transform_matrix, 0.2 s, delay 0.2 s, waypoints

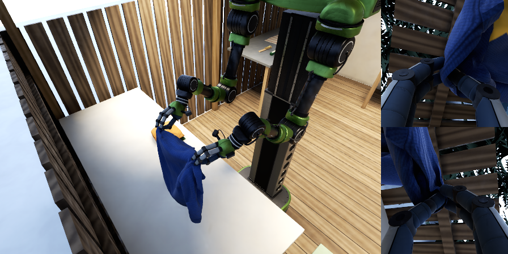R 677 -107 479, 95 26 -14, 16 -7 98, 0, tips 0 -6 146, 12 2 147, -12 5 147. L 677 145 479, 96 -25 -14, -17 -12 -98, 0, tips 0 7 146, 12 -6 148, -12 -5 147. Base. Camera 1004 590 1134, -43 -62 -66, -79 61 -5
right matrix: -0.248 0.164 0.955 0.677 0.962 -0.074 0.263 -0.107 0.114 0.984 -0.139 0.479; gripper: 0.000; thumb: 0.000 -0.006 0.146; index: 0.012 0.002 0.147; middle: -0.012 0.005 0.147
left matrix: -0.231 -0.172 0.958 0.677 -0.960 -0.123 -0.253 0.145 0.162 -0.977 -0.136 0.479; gripper: 0.000; thumb: 0.000 0.007 0.146; index: 0.012 -0.006 0.148; middle: -0.012 -0.005 0.147
base: 0.000 0.000 0.000

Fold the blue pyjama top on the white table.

right matrix: -0.476 0.218 0.852 0.629 0.875 0.013 0.485 -0.109 0.095 0.976 -0.197 0.448; thumb: 0.000 0.019 0.131; index: 0.012 -0.018 0.136; middle: -0.012 -0.015 0.136
left matrix: -0.468 -0.218 0.857 0.628 -0.878 0.003 -0.479 0.146 0.102 -0.976 -0.193 0.448; thumb: 0.000 -0.019 0.131; index: 0.012 0.017 0.136; middle: -0.012 0.016 0.136
